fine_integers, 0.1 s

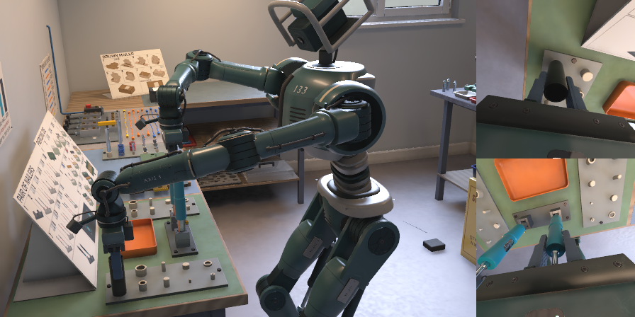R 461 -51 982, 1 0 -100, 1 -100 0, 27. L 635 255 854, 0 0 -100, 1 -100 0, 33. Base. Camera 581 1391 1498, -20 -92 -33, -98 22 -3
46135,-5096,98196,-31404,-149,-214,2718,63484,25464,85354,31402,210,-25,3330,0,0,0

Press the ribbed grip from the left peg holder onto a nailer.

46149,-5213,97745,-31418,-160,-93,3,63637,25457,85296,31402,207,-67,10,0,-3,0
